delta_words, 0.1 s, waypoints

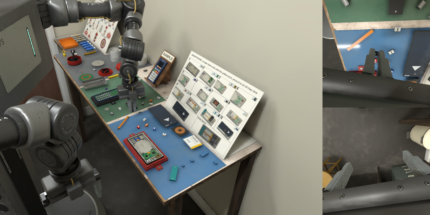R -217 618 414, 0 100 0, 81 0 59, 110. L -127 726 971, 0 100 0, 95 0 31, 8. Base. Camera 797, 0 60 80, 100 0 0

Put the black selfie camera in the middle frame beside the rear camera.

R right 0 tipaway 0 L right 12 down 1 near 36 tipnear 1 ccw 2 close 3 B500500500
